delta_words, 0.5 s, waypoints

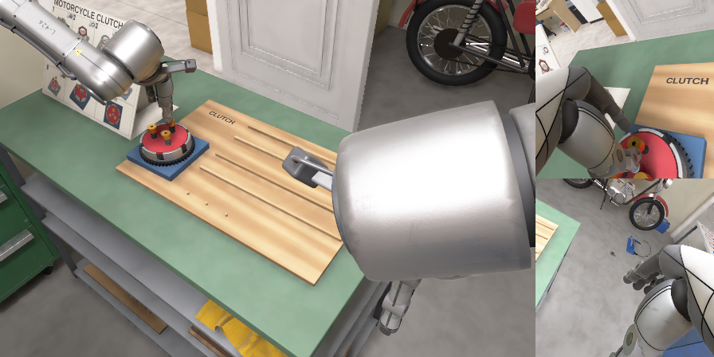R 144 355 220, 0 100 0, 76 0 65, 104, tips 9 -10 133, 25 112 135, 7 113 135, -11 113 131. L -227 545 756, 1 100 -1, 17 -1 -99, 13, tips 15 -30 134, 17 -71 136, 7 -47 80, -11 -44 71. Camera 659, -1 71 71, 100 2 0

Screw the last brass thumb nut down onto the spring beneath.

R right 1 tipaway 0 L down 17 near 1 ccw 20 tipleft 1 open 1t501501500i500500500m500500500r500500500
